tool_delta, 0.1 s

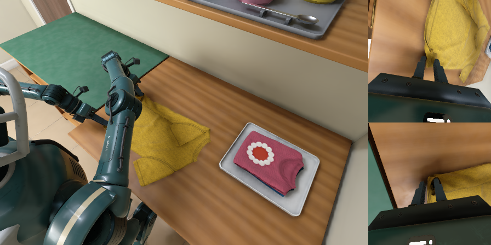R -229 662 663, 31 95 7, 81 -22 -54, 23. L -353 664 490, 59 80 -1, 71 -53 -47, 21. Base. Camera 1492, -1 81 59, 100 1 0

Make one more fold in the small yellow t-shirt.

R500494499502500501506 L501496496500500500506 B500500500
